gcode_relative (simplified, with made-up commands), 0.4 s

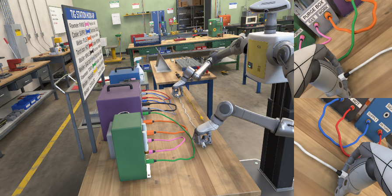R 555 -379 2, 0 0 -100, 100 3 0, 4, tips 17 36 121, 19 65 122, 7 47 76, -11 44 67. L 555 332 2, 0 0 -100, -100 6 0, 4, tips 17 -36 121, 19 -65 122, 7 -47 75, -11 -43 67. Base. Camera 834 1257 650, -1 -93 -36, -99 5 -9

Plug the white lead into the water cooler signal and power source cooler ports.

T1 G91 G1 X-0.3 Y0.0 Z24.3 A0.0 B0.0 C0.0 S0.0
T1 M100 (thumb) 0.6 1.2 -0.4
T1 M100 (middle) 0.1 0.1 -4.1
T1 M100 (ring) 0.0 1.2 -4.0
T2 G91 G1 X-0.2 Y0.2 Z24.2 A0.0 B0.0 C0.0 S0.0
T2 M100 (middle) 0.1 -0.1 -4.9
T2 M100 (ring) 0.0 -1.2 -3.9
